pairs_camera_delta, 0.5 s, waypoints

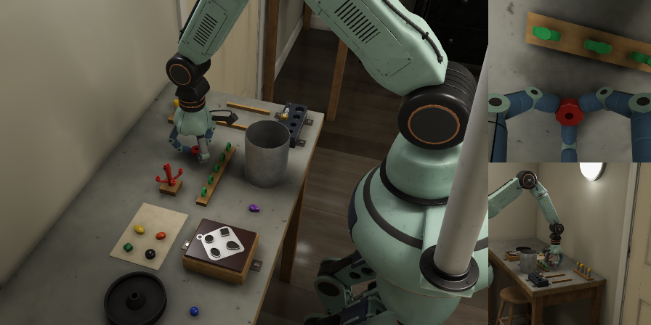R -117 -22 1136, 0 72 69, -58 57 -59, 24, tips 0 -20 132, 18 9 132, -18 9 132. Base. Camera 783, 1 -72 -69

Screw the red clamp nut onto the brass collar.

position x=+33 y=-74 z=-49 rotation rx=+5.1 ry=-12.4 rz=+0.8 grip=-15 thumb thumb_x=+0 thumb_y=+2 thumb_z=-1 index index_x=-5 index_y=-2 index_z=-3 middle middle_x=+5 middle_y=-2 middle_z=-3
